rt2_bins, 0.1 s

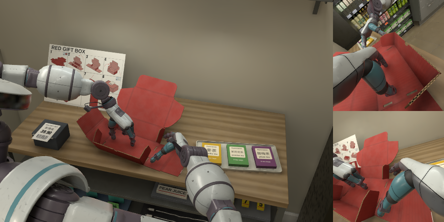R 726 -140 47, -5 77 -64, 100 9 2, 119, tips 22 -18 150, 30 132 152, 5 133 153. L 715 52 22, 1 0 -100, -3 100 0, 53, tips 21 -8 153, 21 -108 154, 9 -54 93. Base. Camera -255 -677 1057, 72 38 -59, 48 -88 2

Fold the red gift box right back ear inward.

0 131 123 130 134 136 134 0 128 125 126 128 131 126 128 131 126 128 128 128 128 128 128 143 128 128 128 128 128 128 128 128 128 128 128 128
